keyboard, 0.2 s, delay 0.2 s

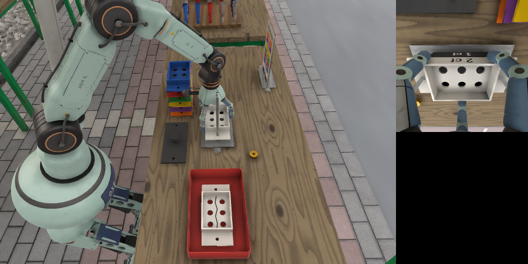R 13 764 787, 0 100 0, 51 0 86, 116, tips 0 -68 148, 54 25 148, -61 36 147. Base. Camera 823, -4 73 68, 100 5 0

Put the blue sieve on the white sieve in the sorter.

> r31 z26 thumb 0 -2 0 index 3 3 0 middle -1 0 0
